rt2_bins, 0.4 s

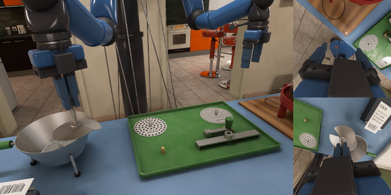R 376 -561 216, 1 -1 -100, -3 -100 1, 9. L 523 106 181, 0 0 -100, 0 -100 0, 94. Base. Camera 776 -679 393, -68 60 -43, 68 73 -7

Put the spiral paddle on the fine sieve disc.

0 71 108 125 124 127 125 255 128 128 128 128 128 128 0 128 128 128
